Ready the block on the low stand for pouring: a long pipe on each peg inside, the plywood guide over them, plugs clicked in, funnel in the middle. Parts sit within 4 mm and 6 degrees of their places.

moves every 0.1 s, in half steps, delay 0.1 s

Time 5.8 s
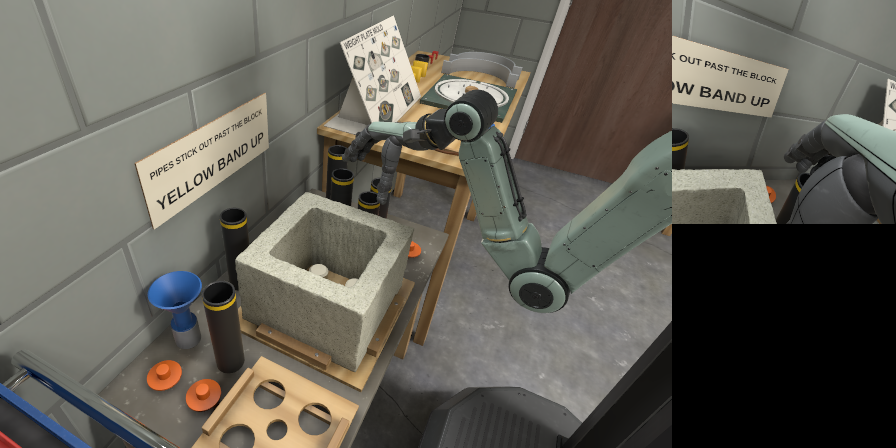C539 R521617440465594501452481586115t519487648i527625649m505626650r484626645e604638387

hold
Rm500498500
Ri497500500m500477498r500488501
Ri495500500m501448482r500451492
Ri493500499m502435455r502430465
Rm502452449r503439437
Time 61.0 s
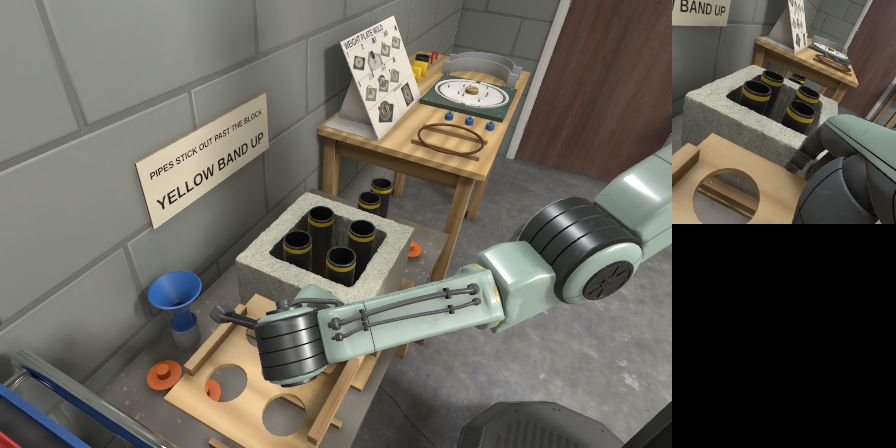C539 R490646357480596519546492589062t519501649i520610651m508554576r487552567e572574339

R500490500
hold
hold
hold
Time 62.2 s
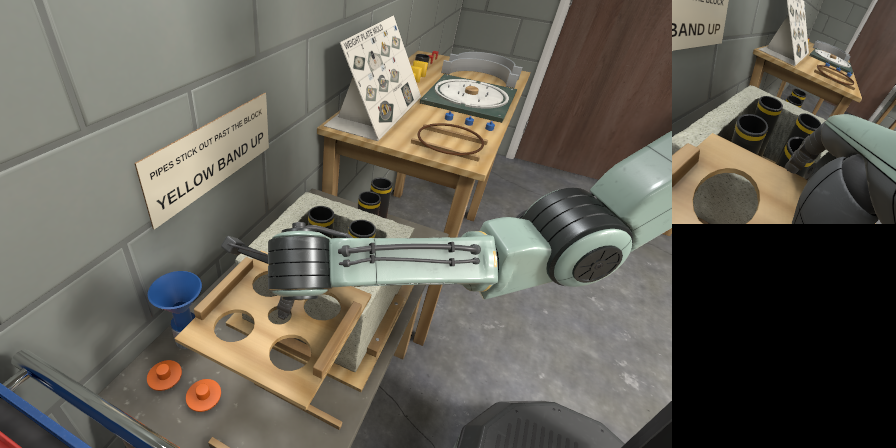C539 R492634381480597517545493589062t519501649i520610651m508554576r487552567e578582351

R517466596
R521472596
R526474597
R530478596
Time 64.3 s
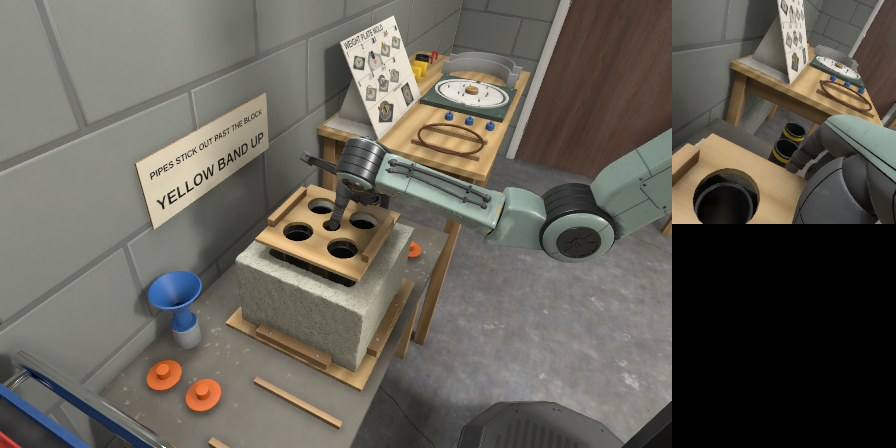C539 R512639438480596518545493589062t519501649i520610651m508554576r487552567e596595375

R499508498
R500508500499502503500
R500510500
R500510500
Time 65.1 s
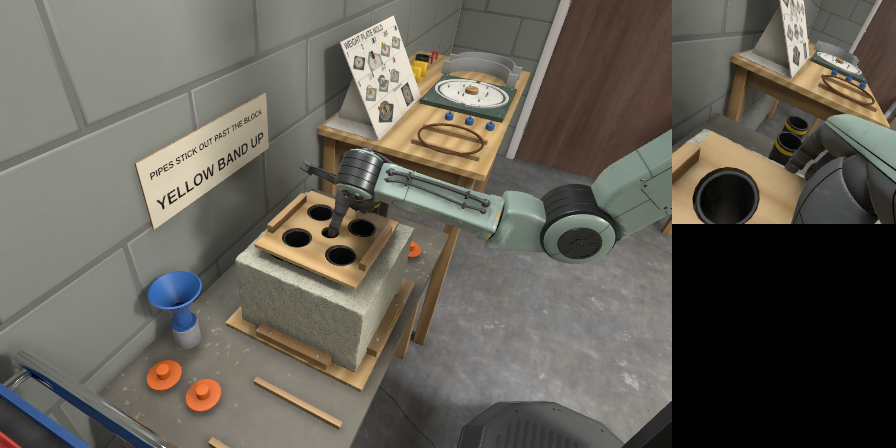C539 R512644438480596518546493588062t521501650i520610651m508554576r487552567e596595375

R500508500
R502510499
R502510499
R500510500
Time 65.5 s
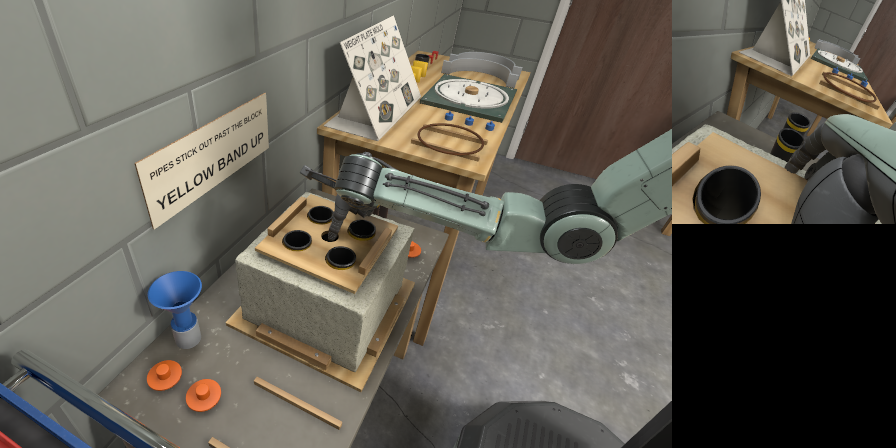C539 R512647438480596518546493588062t520501650i520610651m508554576r487552567e596596375

hold
R500500500
hold
hold
R500500500500500500500t501524500i501477500
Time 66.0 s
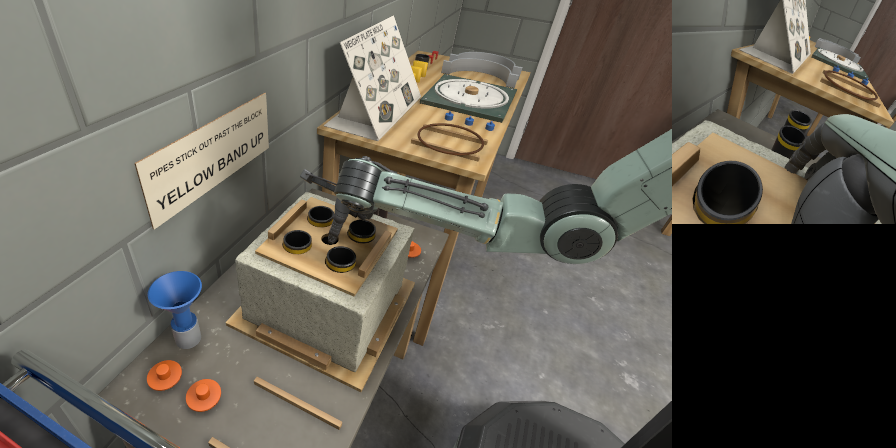C539 R512648438480596518546493588062t520501649i520610651m508554576r487552567e596595375

Rt500507501i500493501
Rt500499500i500501500
hold
hold
Rt500499500i500501500
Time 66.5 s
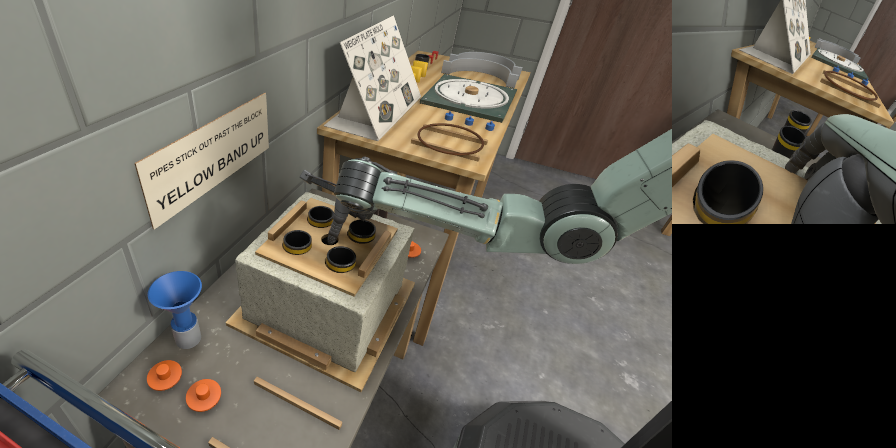C539 R512648438480596518546493588065t520499649i519612651m508554576r487552567e596595375

Rt500497500i500503500
Rt500493499i500508499m500499505r500498504
Rt500493499m500498508r500498506
Ri500505499m500498509r500499506
Rm500500507r500499507
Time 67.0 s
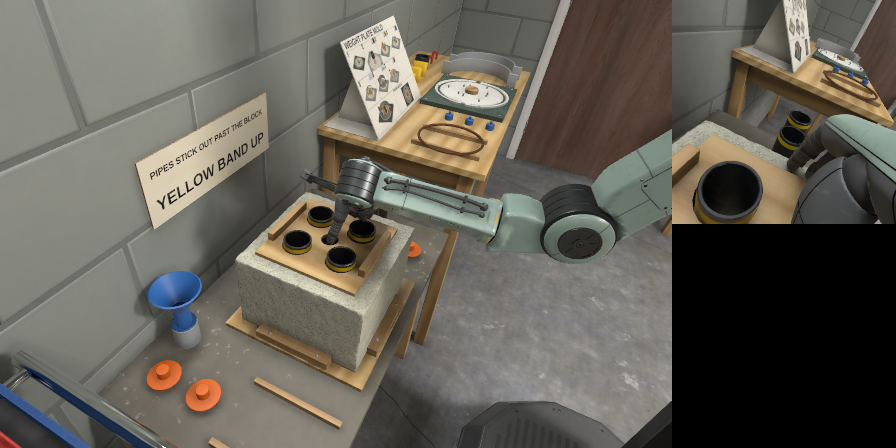C539 R512648438480596518546493588076t520491648i519620650m508552583r487550572e596595375

Rm500500506r500499506
Ri500501500r500498505
Rr500499503
hold
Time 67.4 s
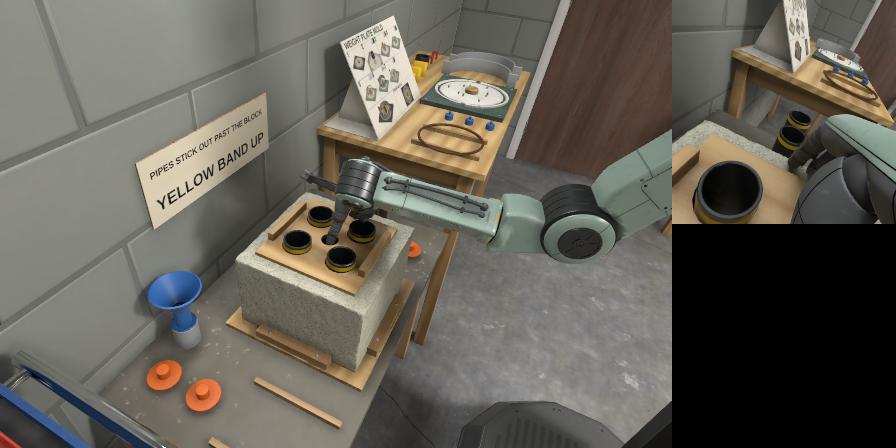C539 R512648438480596518546493588077t520491648i519622649m508552589r487548579e596595375

hold
R500496500
R500478500
R500456500t500504500i500498500
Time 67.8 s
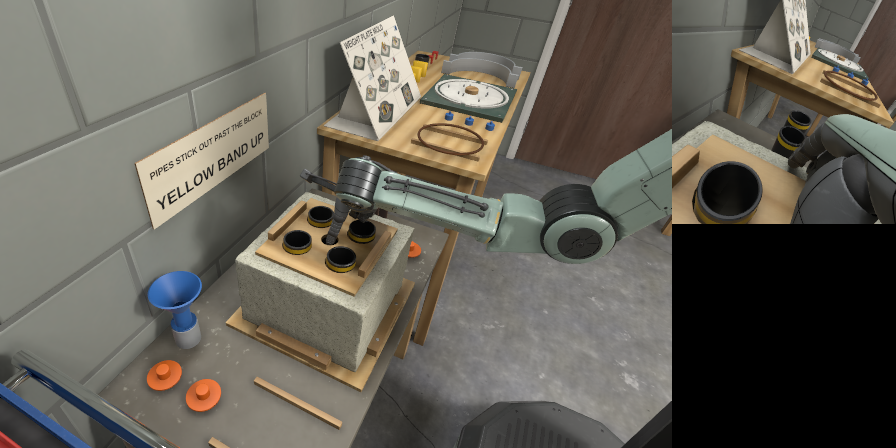C539 R512646438480596518546493588077t520491648i519622649m508552589r487548579e596595375

R503440503t500507500i500495500
R509434507t500510500i500492500
R524440521501498502500t499510500i500491500
R543452538501498504500t499511500i500490500
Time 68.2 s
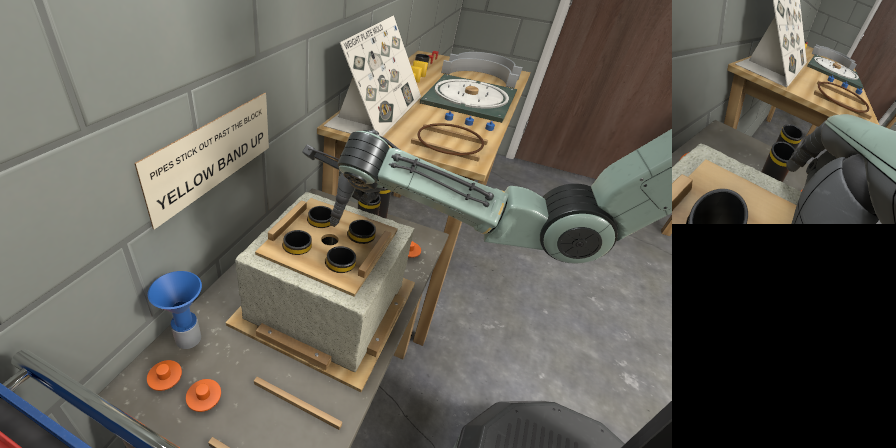C539 R515633440479596518546493589063t520501648i519613650m508552589r487548579e598596376

R564474554503498508500t500511500i500489500
R578496564503496509500t500512500i500489500
R585516566504496511500t500511500i500489500
R583528562503496514500t500511500i500489500
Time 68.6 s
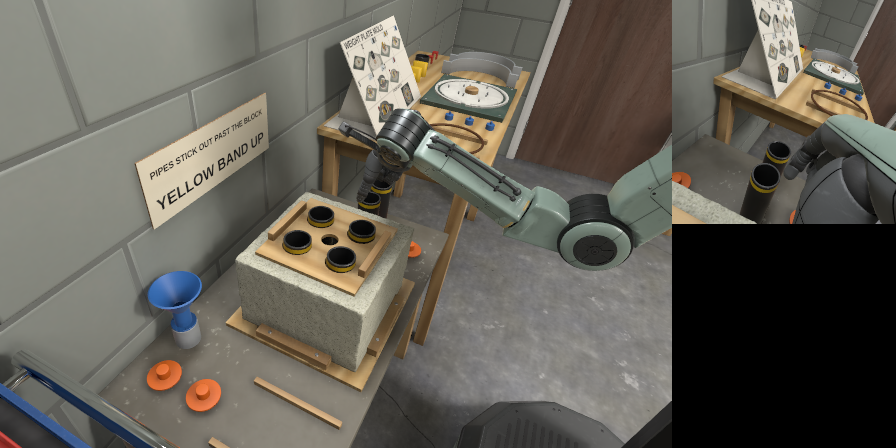C539 R530631453472594519544495590042t519515649i519599650m508552589r487548579e612603378

R579544557505496515500t500510500i500489500
R575558550506496517500t500509500i500489500
R569572539506494517500t500501500i500497500
R563582533506494517500t501512498i502487498m500500498r500500498
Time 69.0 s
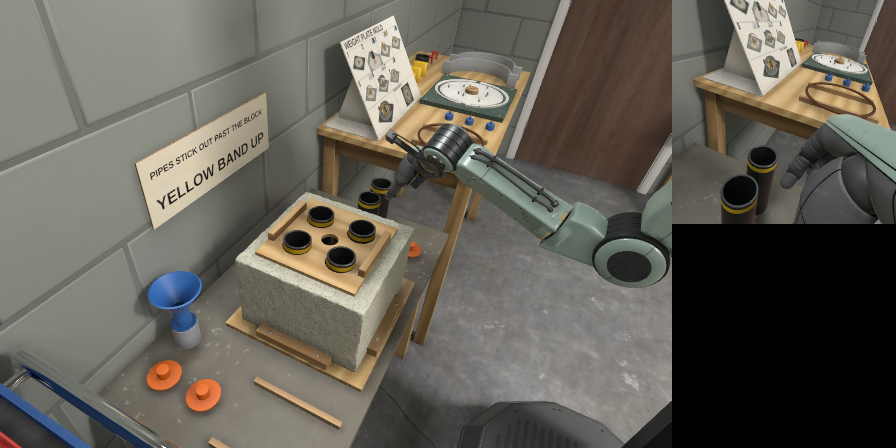C539 R546642464460589520540498592026t519525649i520587650m508552589r487548579e630609375

R555590525507496519500t500499500i500499500m500501501r500500501
R552594520507496519500t500502500i500498500r500500501
R551598518507494519500t500506499i500494499m500501500r500500499
R551598518504494518500t502521495i503479495m500500496r500500496
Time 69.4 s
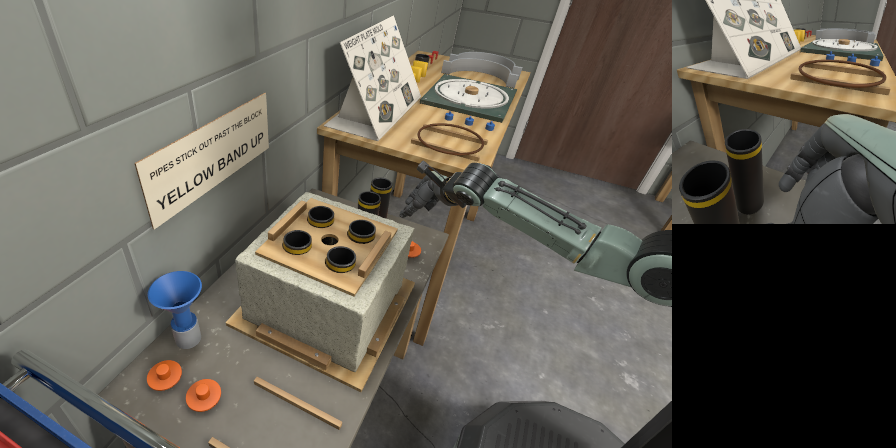C539 R557662470447582521536499593021t520528648i520583649m508553589r487548580e642612368

R548594517503496514500t500501500i499500500m500500501r499500500
R542586517504498511500t499492502i498509502m500500502r500500502
R534568511i498514503
R522546507
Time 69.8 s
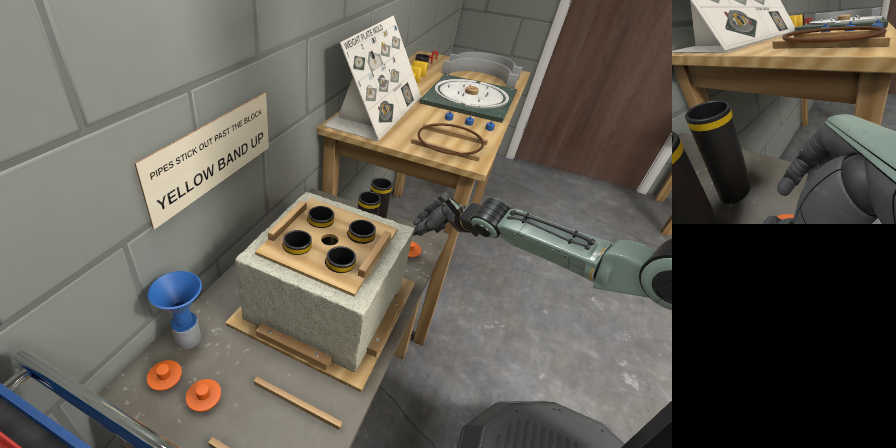C539 R567681474440577522534500594021t519528649i520584650m508553590r487548580e645612367

R510524503500500500500
R503508501
hold
hold
R496516501
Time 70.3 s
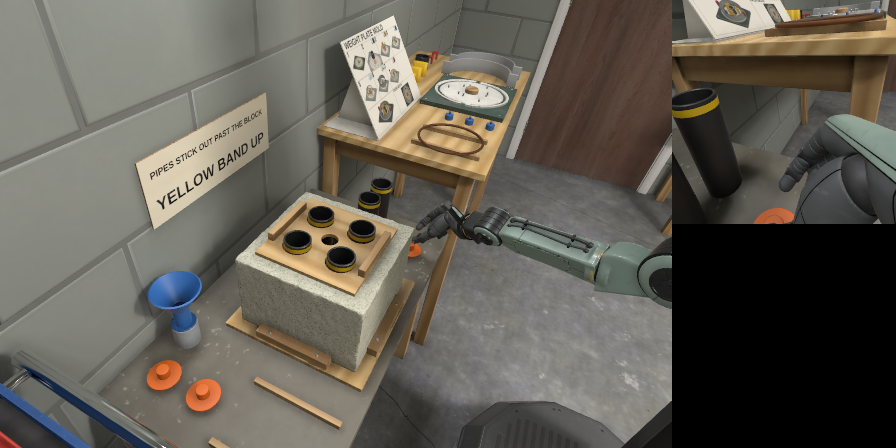C539 R568683474439577522534500594023t519527649i520585650m508553590r487548580e644612368

R492532503
R491538503
R491536505
R492532503
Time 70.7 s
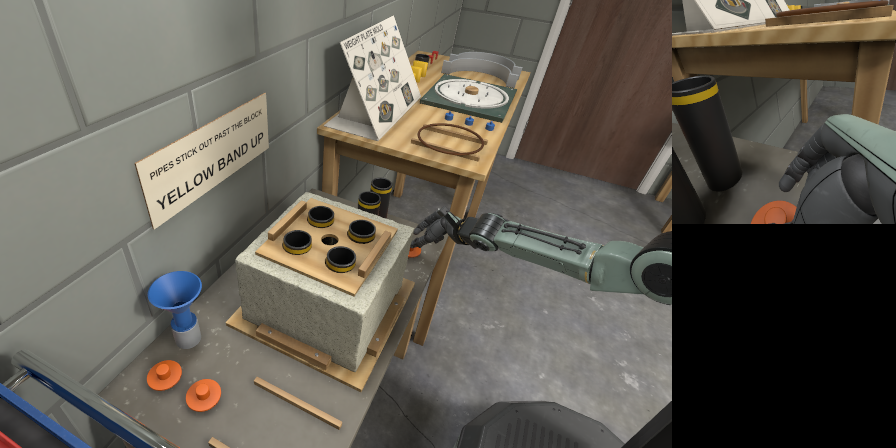C539 R566690475439577522534500594023t519527649i520585650m508553590r487548580e641611372

R492524503
R496514501
hold
hold
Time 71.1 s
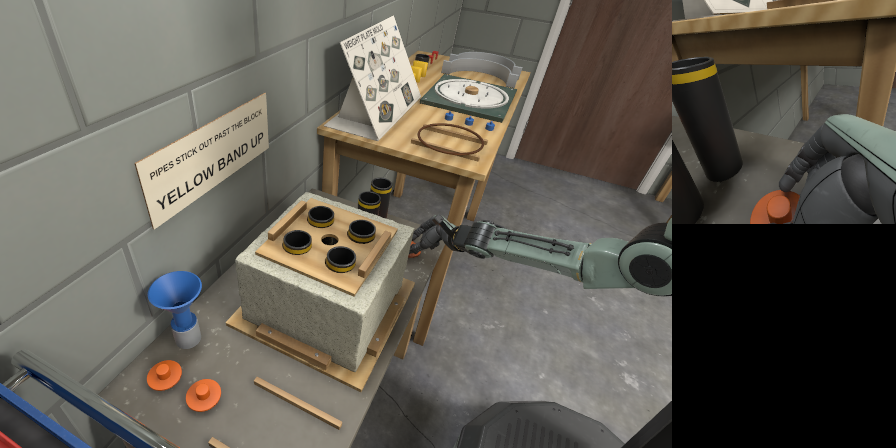C539 R565694475439577522534500594023t519527649i520585650m508553590r487548580e639611375

Rt501503500i500499500
Rt500506500i500495500
Rt501509500i501492500
Rt500511500i501490500
Rt500510500i501489500
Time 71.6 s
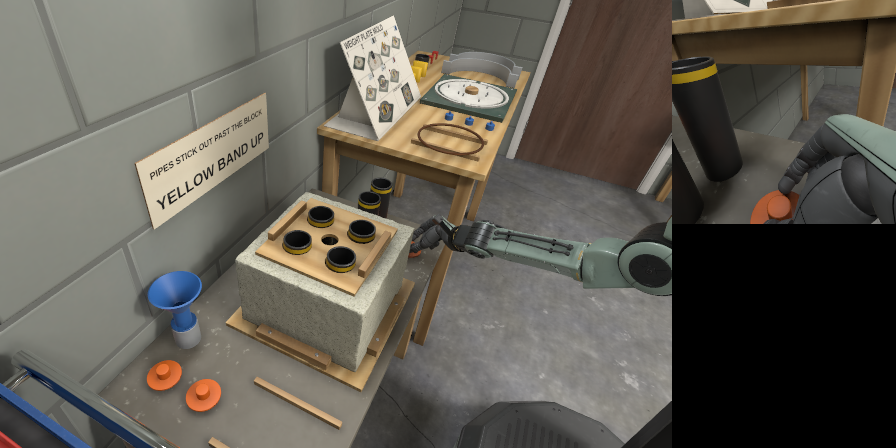C539 R565694475440577522534500594013t520534649i521579650m508553590r487548580e639611374

Rt501508498i501492498m500500499r500500499
Rt502520492i503480492m500499496r500500497
Rt504532486i506469486r500500496
R500496500t504533486m500500496
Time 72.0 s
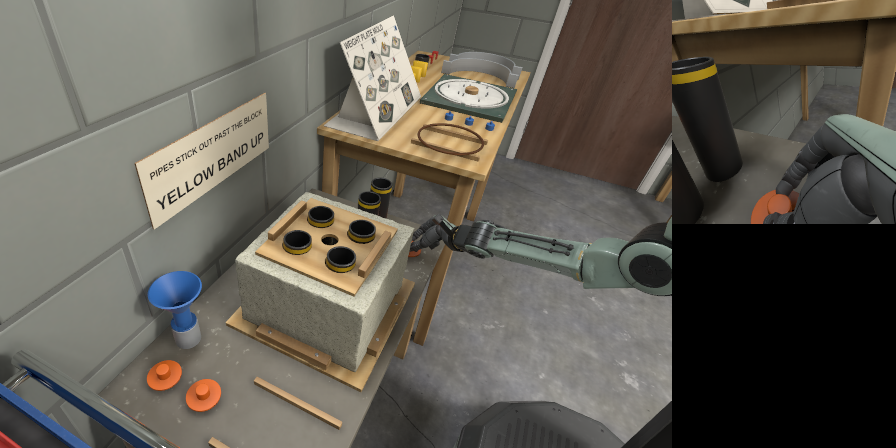C539 R565694475440577522534500594007t519537648i521575649m508552587r487548577e639611374

R500476500t504534487i506468487m500500496r500500496
R499454498t504533487m500500496
R496428495500502500500i506468486m500500496r500500497
R492410490500504500500m500500496r500501497
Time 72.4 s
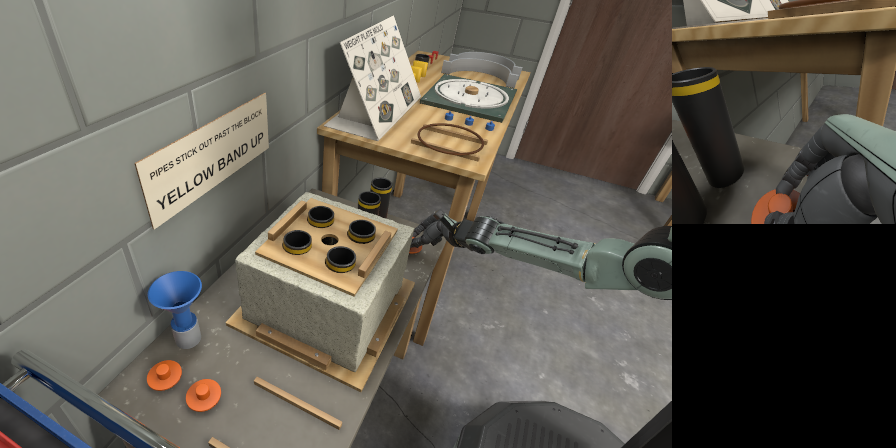C539 R565687475440577522534500594007t519538648i521575650m508552583r487548574e642612370

R485400486500504500500
R480398479500506500500m500500496r500501497
R473400471500508500500
R464402464500508500500m500501497r500501497
